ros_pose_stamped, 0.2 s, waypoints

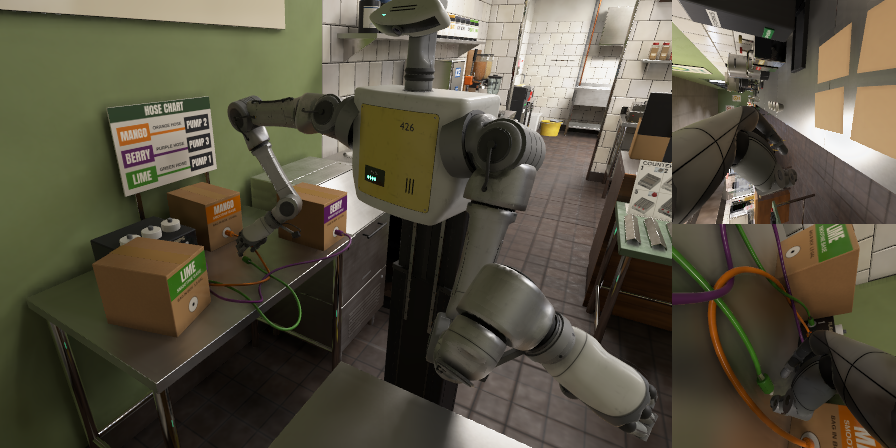R 204 -553 46, -1 -60 -80, 100 -1 0, 17, tips 15 27 134, 16 74 135, 7 47 80, -11 43 72. L 294 536 275, -69 14 -71, -19 -98 -1, 14, tips 15 -30 134, 17 -72 135, 7 -47 80, -11 -43 71. Base. Camera 826 559 709, -63 -66 -41, -73 68 2
right_pose: {position: {x: 0.2041, y: -0.5528, z: 0.0459}, orientation: {x: 0.673, y: 0.670, z: -0.224, w: 0.221}}
right_gripper: {position: 0.0174}
right_thumb: {thumb_x: 0.0147, thumb_y: 0.0269, thumb_z: 0.1343}
right_index: {index_x: 0.0164, index_y: 0.0738, index_z: 0.1353}
right_middle: {middle_x: 0.0069, middle_y: 0.0472, middle_z: 0.0800}
right_ring: {ring_x: -0.0107, ring_y: 0.0434, ring_z: 0.0717}
left_pose: {position: {x: 0.2939, y: 0.5357, z: 0.2753}, orientation: {x: -0.920, y: 0.087, z: 0.380, w: 0.040}}
left_gripper: {position: 0.0135}
left_thumb: {thumb_x: 0.0151, thumb_y: -0.0297, thumb_z: 0.1340}
left_index: {index_x: 0.0166, index_y: -0.0719, index_z: 0.1352}
left_middle: {middle_x: 0.0069, middle_y: -0.0469, middle_z: 0.0803}
left_ring: {ring_x: -0.0106, ring_y: -0.0432, ring_z: 0.0713}
base: {forward: 0.0000, left: 0.0000, turn_left: 0.000}

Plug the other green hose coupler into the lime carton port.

right_pose: {position: {x: 0.2057, y: -0.5522, z: 0.0247}, orientation: {x: 0.672, y: 0.666, z: -0.230, w: 0.225}}
right_gripper: {position: 0.0175}
right_thumb: {thumb_x: 0.0146, thumb_y: 0.0269, thumb_z: 0.1343}
right_index: {index_x: 0.0158, index_y: 0.0743, index_z: 0.1356}
right_middle: {middle_x: 0.0067, middle_y: 0.0470, middle_z: 0.0793}
right_ring: {ring_x: -0.0107, ring_y: 0.0434, ring_z: 0.0712}
left_pose: {position: {x: 0.2942, y: 0.5354, z: 0.2754}, orientation: {x: -0.920, y: 0.087, z: 0.380, w: 0.040}}
left_gripper: {position: 0.0132}
left_thumb: {thumb_x: 0.0154, thumb_y: -0.0300, thumb_z: 0.1340}
left_index: {index_x: 0.0164, index_y: -0.0721, index_z: 0.1352}
left_middle: {middle_x: 0.0069, middle_y: -0.0472, middle_z: 0.0807}
left_ring: {ring_x: -0.0107, ring_y: -0.0431, ring_z: 0.0713}
base: {forward: 0.0000, left: -0.0001, turn_left: 0.000}
